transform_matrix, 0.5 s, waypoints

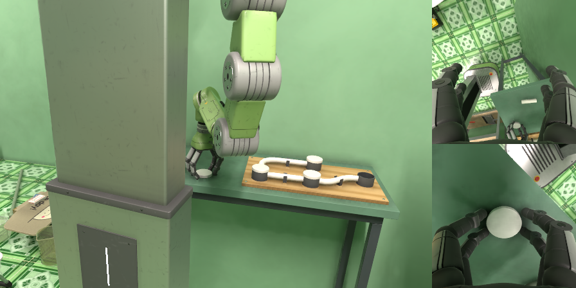R 372 -5 15, 1 0 -100, -75 66 0, 53, tips 18 -34 146, 18 35 146, -18 35 147, -18 -34 147. L 375 483 225, 0 0 -100, 98 -20 0, 126, tips 18 74 147, 18 -74 147, -18 -74 147, -18 74 147. Base. Camera -664 -373 512, 90 29 -34, 32 -95 5
right matrix: -0.659 -0.752 0.005 0.372 -0.752 0.659 0.003 -0.005 -0.006 -0.002 -1.000 0.015; gripper: 0.053; thumb: 0.018 -0.034 0.146; index: 0.018 0.035 0.146; middle: -0.018 0.035 0.147; ring: -0.018 -0.034 0.147
left matrix: 0.198 0.980 -0.002 0.375 0.980 -0.198 0.001 0.483 0.000 -0.002 -1.000 0.225; gripper: 0.126; thumb: 0.018 0.074 0.147; index: 0.018 -0.074 0.147; middle: -0.018 -0.074 0.147; ring: -0.018 0.074 0.147
base: 0.000 0.000 0.000

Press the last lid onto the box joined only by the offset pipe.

right matrix: -0.659 -0.752 0.008 0.372 -0.752 0.659 0.003 -0.005 -0.008 -0.004 -1.000 0.014; gripper: 0.028; thumb: 0.018 -0.028 0.146; index: 0.018 0.026 0.147; middle: -0.018 0.029 0.147; ring: -0.018 -0.025 0.147
left matrix: 0.198 0.980 -0.001 0.375 0.980 -0.198 0.002 0.483 0.001 -0.002 -1.000 0.225
